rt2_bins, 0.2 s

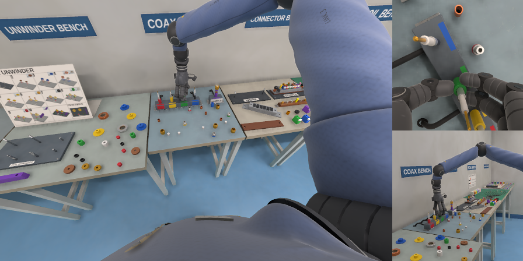R 839 -64 52, -9 4 -100, -86 49 10, 4, tips 0 -15 158, 15 12 160, -15 10 159. Base. Camera 133 -18 567, 63 -12 -77, -18 -98 0

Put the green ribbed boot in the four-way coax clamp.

0 127 128 124 128 128 128 255 128 128 128 128 128 128 128 128 128 128 128 128
